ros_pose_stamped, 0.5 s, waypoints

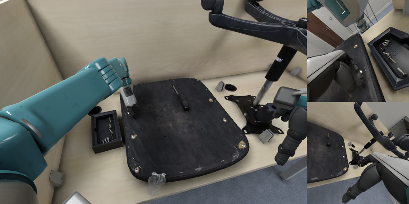R 427 -85 345, 0 0 -100, 100 0 0, 96, tips 15 -12 123, 21 106 124, 4 106 125. L 506 385 66, 0 0 -100, 49 87 0, 2, tips 18 -34 107, 19 -57 107, 6 -45 63. Camera 147 43 596, 62 37 -69, 51 -86 0
right_pose: {position: {x: 0.4265, y: -0.0850, z: 0.3452}, orientation: {x: 0.707, y: 0.707, z: 0.000, w: 0.000}}
right_gripper: {position: 0.0960}
right_thumb: {thumb_x: 0.0150, thumb_y: -0.0120, thumb_z: 0.1231}
right_index: {index_x: 0.0212, index_y: 0.1056, index_z: 0.1243}
right_middle: {middle_x: 0.0040, middle_y: 0.1063, middle_z: 0.1253}
left_pose: {position: {x: 0.5064, y: 0.3849, z: 0.0658}, orientation: {x: 0.254, y: 0.967, z: 0.000, w: 0.001}}
left_gripper: {position: 0.0019}
left_thumb: {thumb_x: 0.0182, thumb_y: -0.0340, thumb_z: 0.1065}
left_index: {index_x: 0.0186, index_y: -0.0570, index_z: 0.1075}
left_middle: {middle_x: 0.0064, middle_y: -0.0447, middle_z: 0.0628}

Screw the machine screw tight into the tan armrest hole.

right_pose: {position: {x: 0.4267, y: -0.0851, z: 0.3450}, orientation: {x: 0.707, y: 0.707, z: 0.000, w: 0.000}}
left_pose: {position: {x: 0.5064, y: 0.3847, z: 0.0654}, orientation: {x: 0.256, y: 0.967, z: 0.000, w: 0.000}}
left_gripper: {position: 0.0078}
left_thumb: {thumb_x: 0.0182, thumb_y: -0.0301, thumb_z: 0.1064}
left_index: {index_x: 0.0188, index_y: -0.0612, index_z: 0.1073}
left_middle: {middle_x: 0.0065, middle_y: -0.0448, middle_z: 0.0628}
